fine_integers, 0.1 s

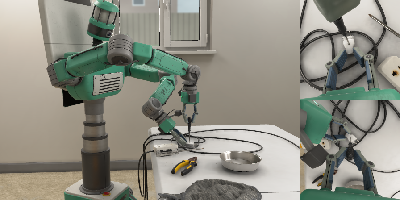R 587 -96 861, 0 0 -100, 83 56 0, 16. L 559 -97 759, 68 14 -72, 20 -98 0, 17. Base. Camera 1001 -1444 1168, -41 90 -15, 91 41 -1
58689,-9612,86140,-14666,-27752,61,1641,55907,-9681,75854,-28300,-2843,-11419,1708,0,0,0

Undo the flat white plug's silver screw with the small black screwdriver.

58545,-9644,86117,-20989,-23305,30,766,55911,-9694,75853,-28303,-2840,-11418,979,-14,-10,1
